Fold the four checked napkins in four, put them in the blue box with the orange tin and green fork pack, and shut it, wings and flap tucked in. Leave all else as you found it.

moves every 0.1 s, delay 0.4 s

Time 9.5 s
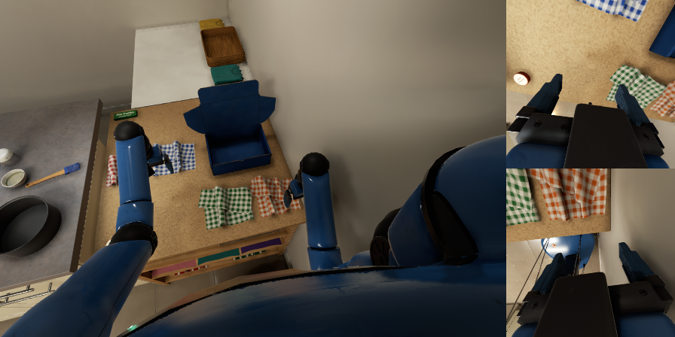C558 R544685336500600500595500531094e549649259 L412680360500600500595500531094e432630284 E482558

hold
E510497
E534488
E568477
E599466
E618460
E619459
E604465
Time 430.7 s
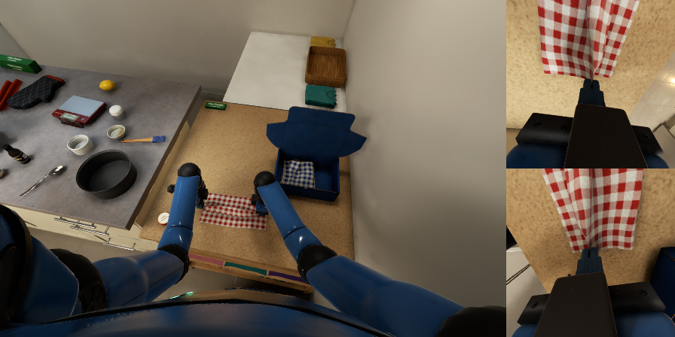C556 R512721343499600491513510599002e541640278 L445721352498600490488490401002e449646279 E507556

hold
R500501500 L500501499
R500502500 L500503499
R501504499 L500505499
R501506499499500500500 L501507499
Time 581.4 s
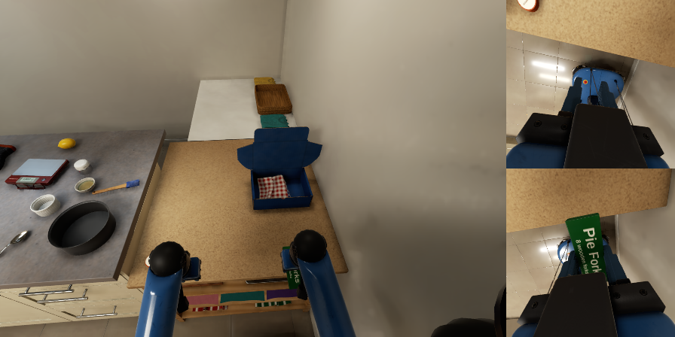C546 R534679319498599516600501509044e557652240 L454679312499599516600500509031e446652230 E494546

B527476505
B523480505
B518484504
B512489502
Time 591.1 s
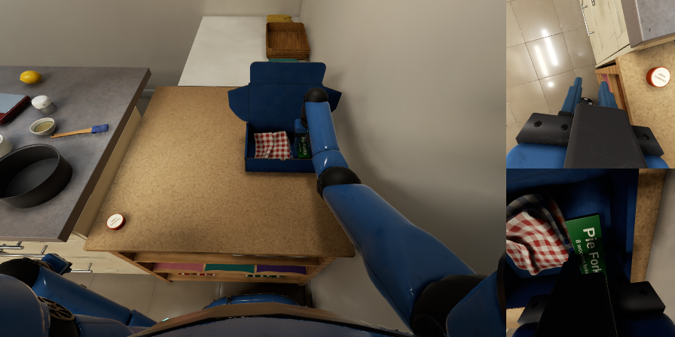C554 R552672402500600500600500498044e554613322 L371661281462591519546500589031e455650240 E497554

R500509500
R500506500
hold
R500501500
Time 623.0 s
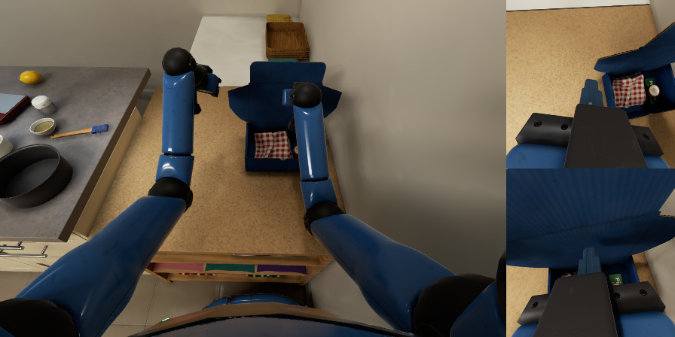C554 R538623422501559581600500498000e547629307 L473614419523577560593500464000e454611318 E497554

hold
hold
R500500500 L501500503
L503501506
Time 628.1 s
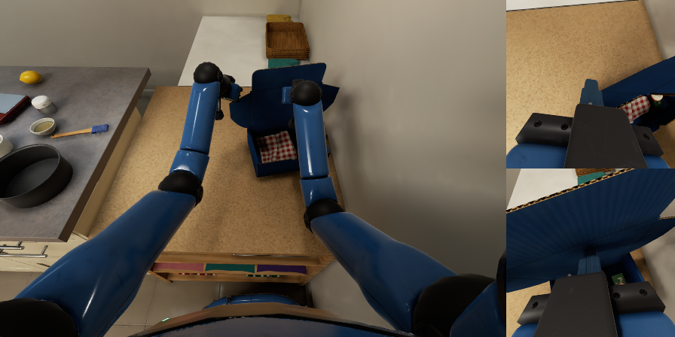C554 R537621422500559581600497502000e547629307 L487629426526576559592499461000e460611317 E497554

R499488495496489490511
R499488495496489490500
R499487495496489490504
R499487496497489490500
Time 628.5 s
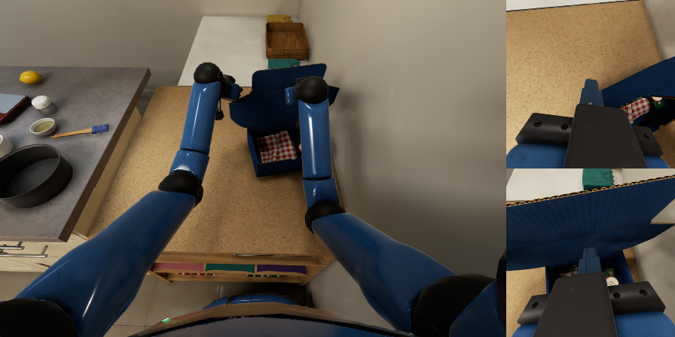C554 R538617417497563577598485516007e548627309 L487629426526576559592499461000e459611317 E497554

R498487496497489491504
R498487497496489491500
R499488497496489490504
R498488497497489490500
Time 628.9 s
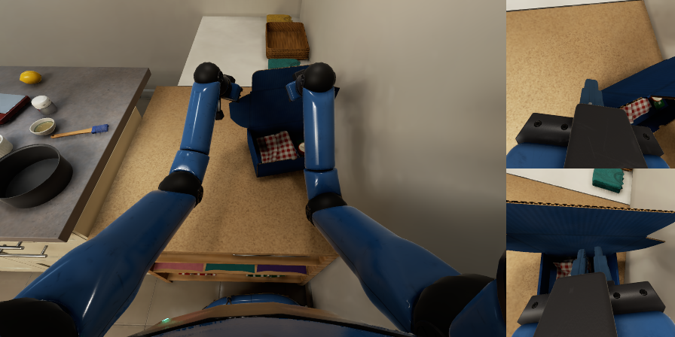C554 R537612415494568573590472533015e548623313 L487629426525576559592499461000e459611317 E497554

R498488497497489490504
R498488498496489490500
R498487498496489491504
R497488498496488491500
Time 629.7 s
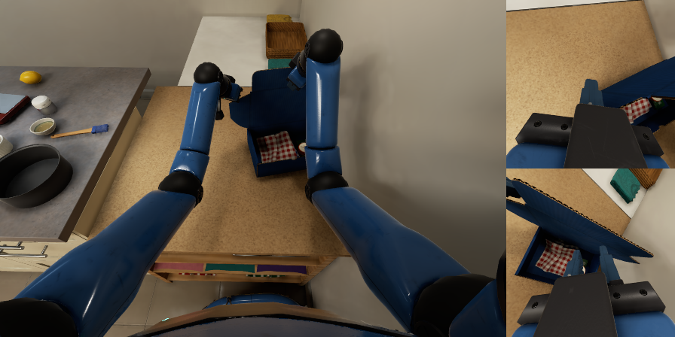C554 R536601413493578562562455564031e546612322 L487629426525576559592500461000e460611317 E497554

R495486504495488493504
R495487505495487493500
R495488505495487493504
R495490506495488493500
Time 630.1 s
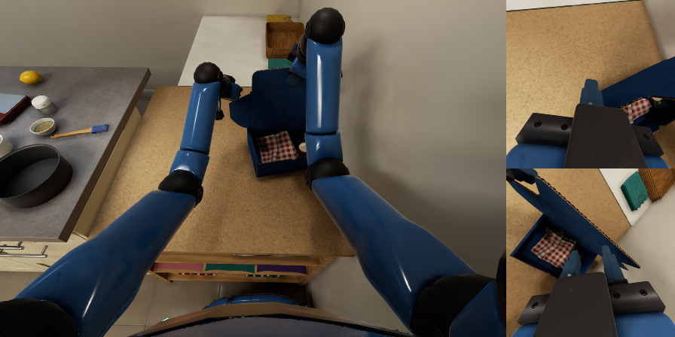C554 R534595413491583555542453577039e546604327 L487629426525576559592500461000e459611317 E497554

R495492507494488493503
R496495507494488494500
R496497507494488494500
R497500508494488494500
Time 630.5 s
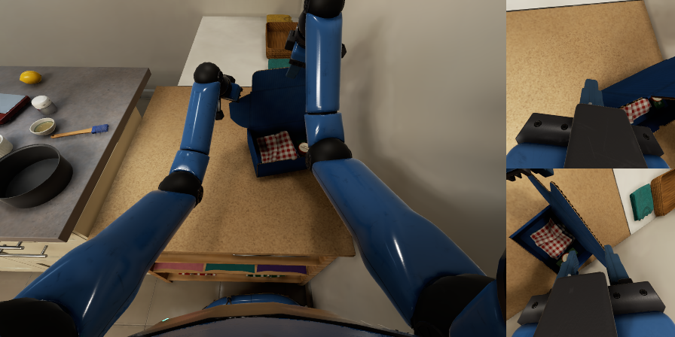C554 R532590415491588546521456587047e544593332 L487629426525576559592500461000e459611317 E497554

R498502509494488494500
R498503508495489495500
R498503508495490496500
R499503506496493497500
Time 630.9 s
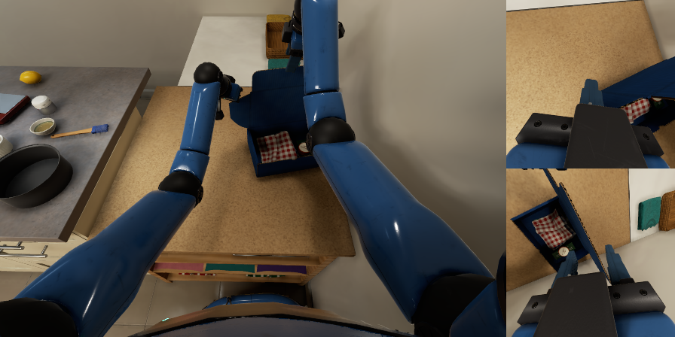C554 R530588419492593536500464593050e543582336 L487629426525576559592500461000e459611317 E497554

R500502503498496498500
R500501501
hold
hold
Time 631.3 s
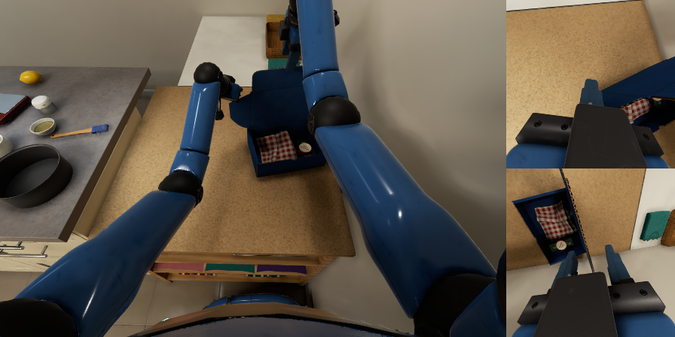C554 R529590423494596526482473595050e543571338 L487629426525576559592500461000e460611317 E497554

R500502499500500499497
R500505499499500499492
R500509498
R501513497498500500487
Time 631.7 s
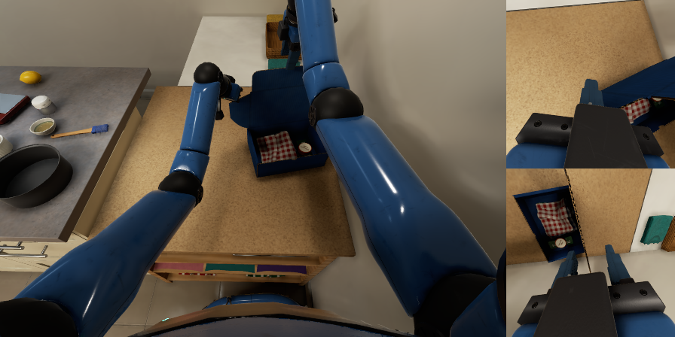C554 R529591423494597525480474594050e543570338 L487629426525576559592499461000e459611317 E497554

R501517497497500499500
R501518498498500499497
R500520499498500499500
R500519500498500500497
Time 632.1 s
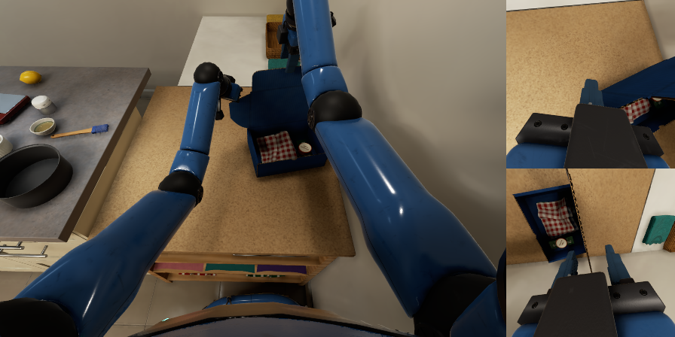C554 R529595423495597523479476595037e542572338 L487629426525576559592499461000e460611317 E497554

R500517501498500500500
R500515501498500500500
R500510501
R500506501499500499500
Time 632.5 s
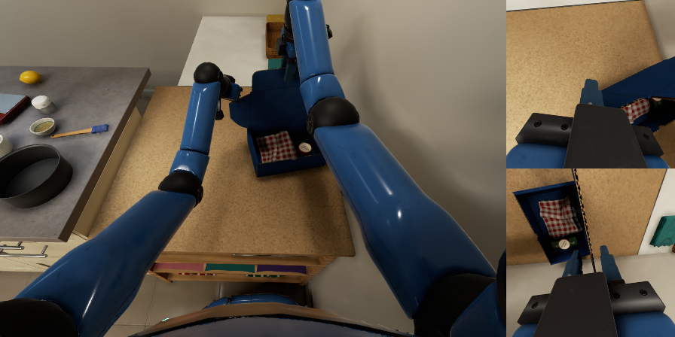C554 R529603422496598520479480596031e542575337 L487629426525576559592499461000e460611317 E497554

R500503501
hold
hold
hold
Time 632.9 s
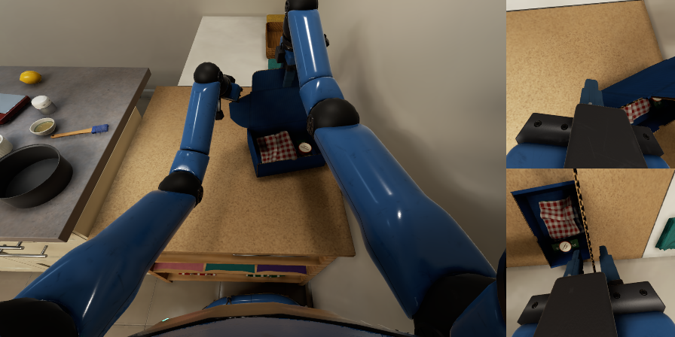C554 R530609423497598517479483596031e542575337 L487629426525576559592500461000e459611317 E497554

hold
R500499499
hold
hold
R500499499500500500481
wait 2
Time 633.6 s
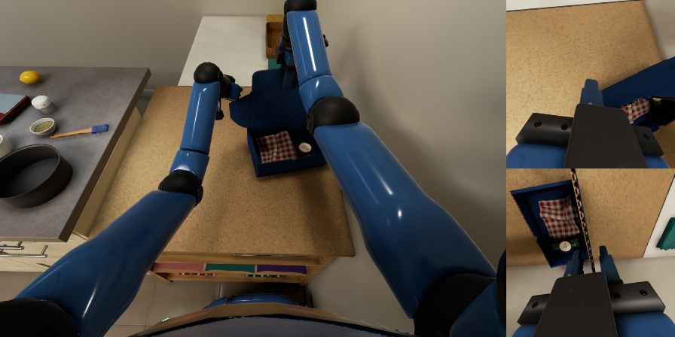C554 R529609423497598517479483596031e542574337 L487629426525576559592499461000e459611317 E497554

hold
hold
hold
R500500500500500500488
hold
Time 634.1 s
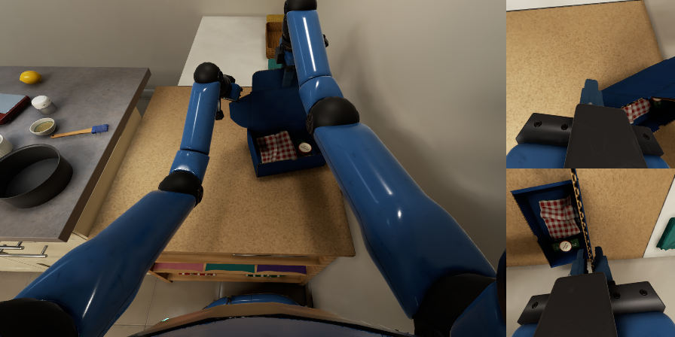C554 R529609423497599517479483596012e542575337 L487629426525576559592500461000e460611317 E497554

hold
hold
hold
hold
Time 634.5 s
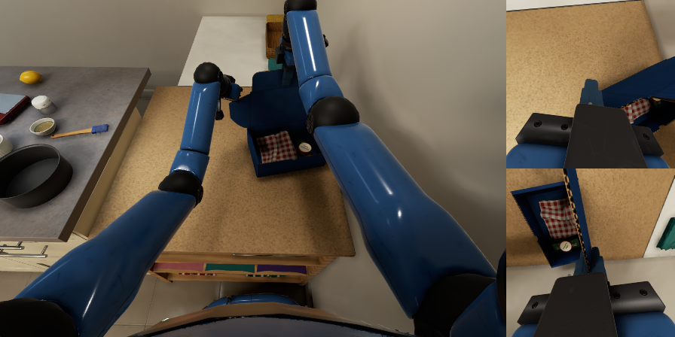C554 R529609423497599517479483596006e542574338 L487629426525576559592500461000e460611317 E497554

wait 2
L500499498
L499499497
L499500495
L498500493
L498500492
L499500492
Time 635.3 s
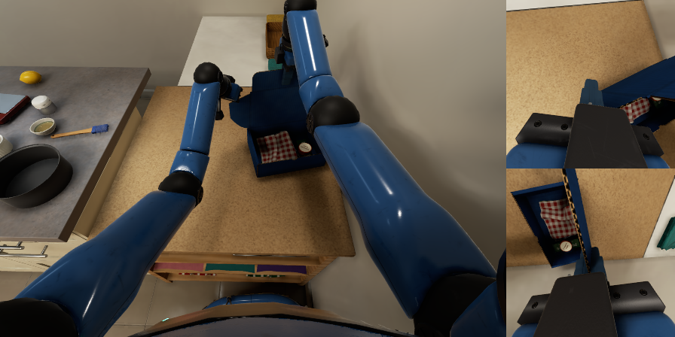C554 R529609423497599517479483596006e542574338 L486629426525576560592500461000e459612317 E497554

L500500492499501501500
L500500491
R500500500501501500500 L500499491500500500500
L501500491
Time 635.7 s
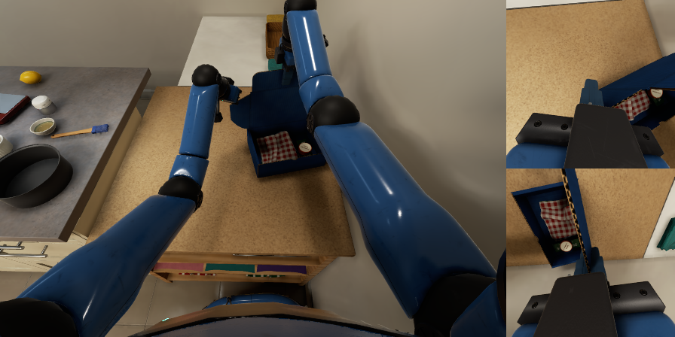C554 R529609423497599516479483596006e542574338 L486629423525576560592500461000e459615315 E497554

L502500492
L502501492
L503501492
L505501492
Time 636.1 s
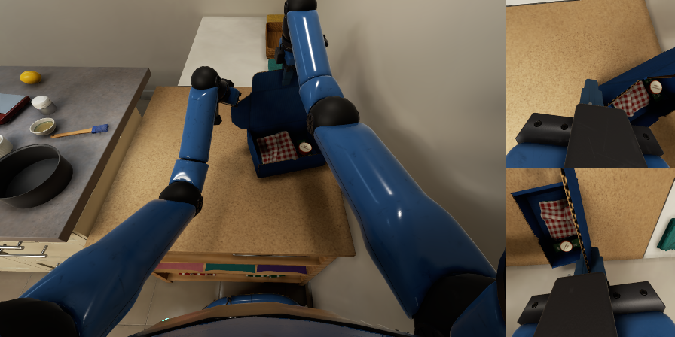C554 R529609423497599517478483596006e542575337 L486628419525577559592500461000e459617313 E497554

L505501493
L505501493
L506501493
L506501494
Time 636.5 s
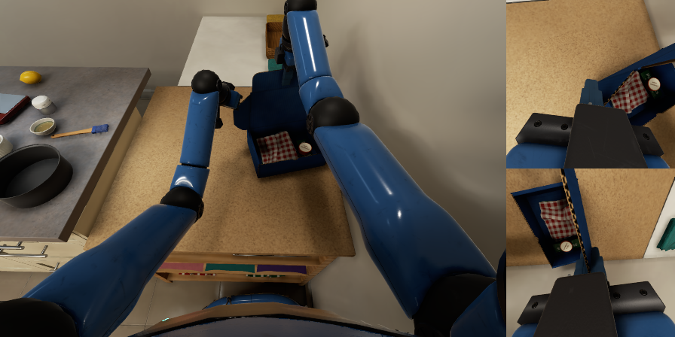C554 R529609423497599517479483596006e542575337 L487629416525577559592500461000e460620311 E497554

L505501494
L505501495
L504501496
hold
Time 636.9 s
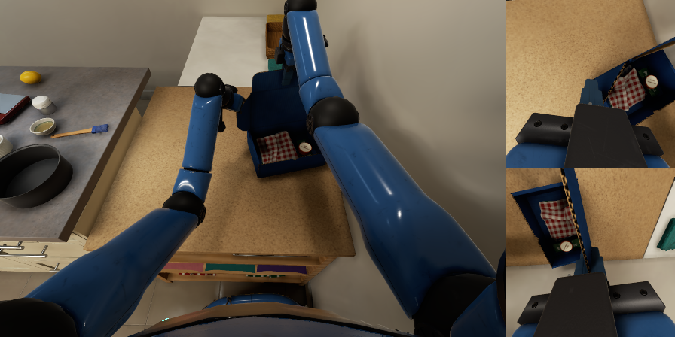C554 R529609423497599517479483596006e542575337 L489629413525577559592500461000e461621309 E497554

L501500499
hold
hold
hold
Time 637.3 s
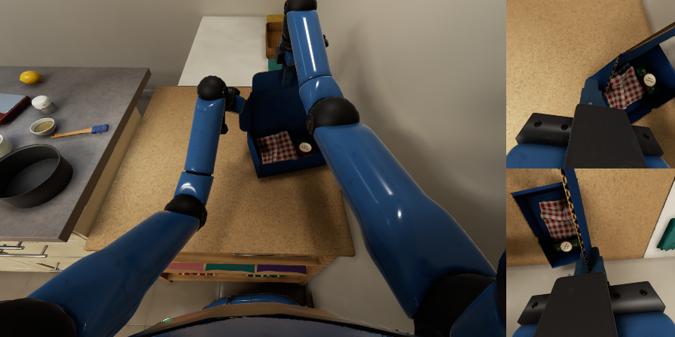C554 R529609423497599517479483596006e542575338 L491630411525577559592500461000e461622308 E497554

hold
L502500499
L503500498
L504500497
L505500497
L506500497
L506501497
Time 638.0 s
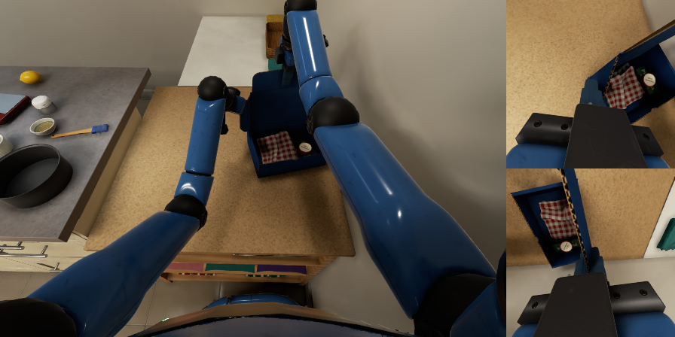C554 R529609423497599517479483596006e542575337 L492630411525577559592500461000e462622308 E497554

L506501497
L506501497
L506501497
L507501497
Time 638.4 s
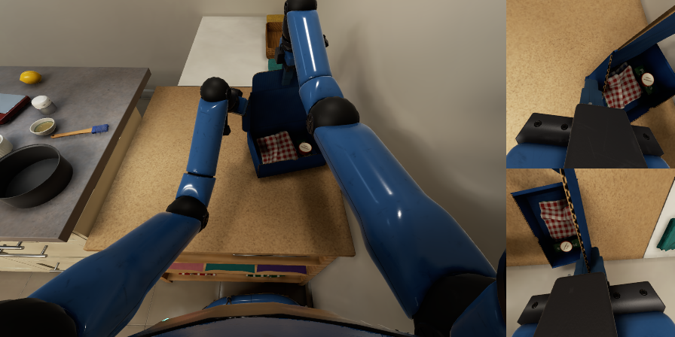C554 R529609423497599517479483596006e542575337 L493630410525577559592500461000e463623307 E497554

L507501497
L507501496
L507501496
L508501497
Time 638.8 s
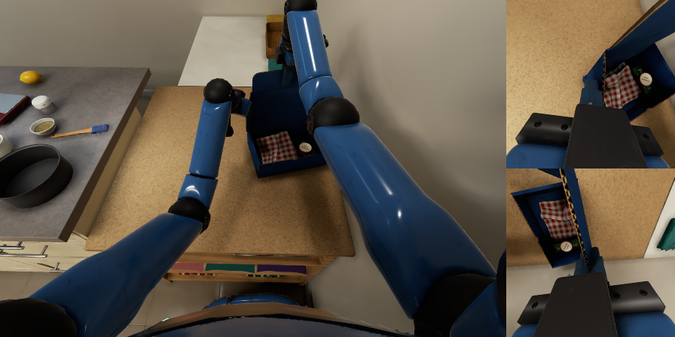C554 R530609423497599516478483596006e542575337 L496630409525577559592500461000e464623306 E497554

L508500498
L508500499
L507500499
L507500499
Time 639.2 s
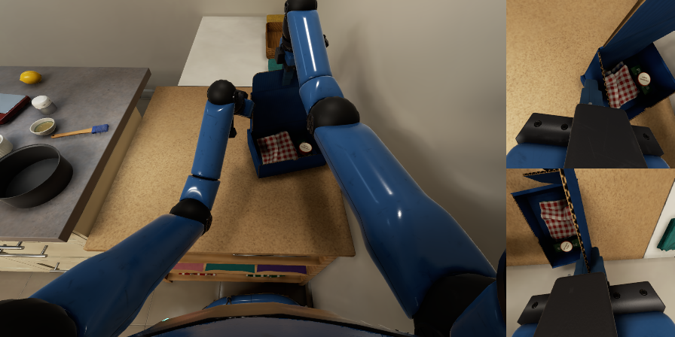C554 R530609423497599516478483596006e542575338 L498630408525577559592500461000e465624306 E497554

L508500500
L508500500
L508500500
L508500500
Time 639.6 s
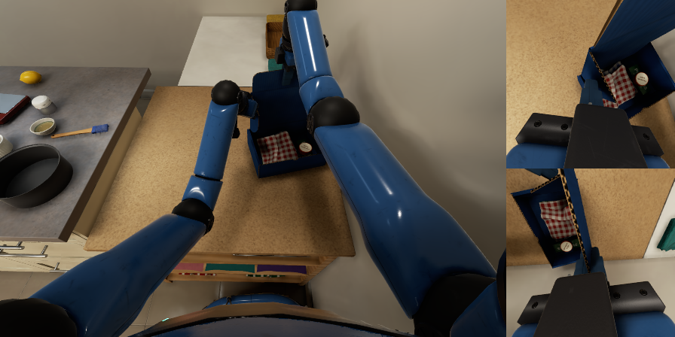C554 R530609423497599516478483596006e542575337 L500631408525577559592500461000e466623306 E497554

L507499500
L507499500
L507499501
L507500501
